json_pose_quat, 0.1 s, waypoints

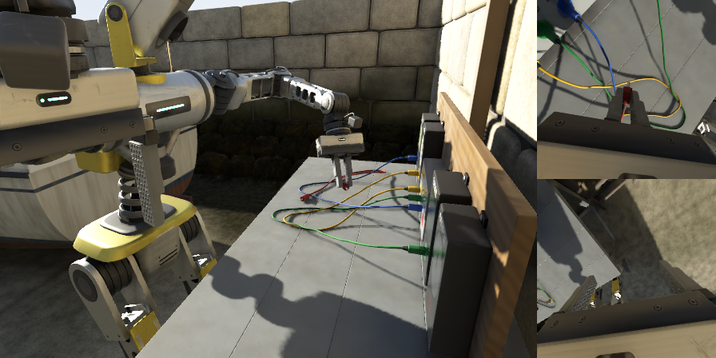R 380 -370 292, 0 0 -100, -21 -98 0, 110. L 383 291 96, 29 -40 -87, -82 -58 0, 14. Base. Camera 619 -491 422, -47 80 -36, 87 49 -4
{"right": {"position": [0.380, -0.370, 0.292], "rotation": [0.001, 0.994, -0.105, 0.000], "gripper": 0.110}, "left": {"position": [0.383, 0.291, 0.096], "rotation": [0.115, 0.859, -0.444, 0.228], "gripper": 0.014}, "base": [0.000, 0.000, 0.000]}

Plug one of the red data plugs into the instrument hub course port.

{"right": {"position": [0.381, -0.370, 0.292], "rotation": [0.000, 0.995, -0.104, -0.002]}, "left": {"position": [0.397, 0.275, 0.097], "rotation": [0.098, 0.895, -0.365, 0.238], "gripper": 0.000}, "base": [-0.001, 0.000, 0.000]}
